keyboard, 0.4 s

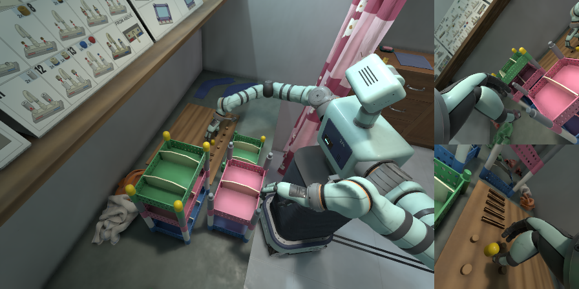R 0 870 798, 1 100 0, -74 1 -67, 36, tips 12 15 105, 20 64 106, 5 64 106. L 175 546 264, -28 96 8, 90 29 -34, 38, tips 12 -14 104, 20 -65 105, 6 -65 105. Base. Camera 935, 2 76 65, 100 -3 0

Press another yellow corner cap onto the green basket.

R> d1 f15 s2
